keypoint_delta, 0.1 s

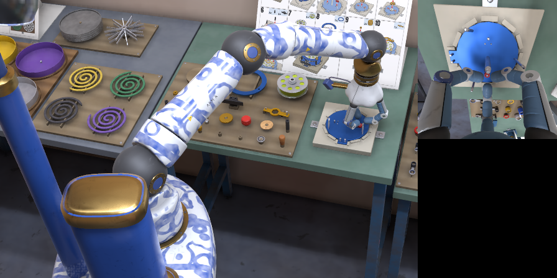R 260 1288 1285, -4 100 2, 73 1 68, 15, tips 0 -16 132, 14 7 133, -14 8 132. Base. Camera 1317, -7 71 70, 99 10 0

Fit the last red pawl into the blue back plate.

R485468505498500493499500506t500498500i502502500m498501500 B500500500
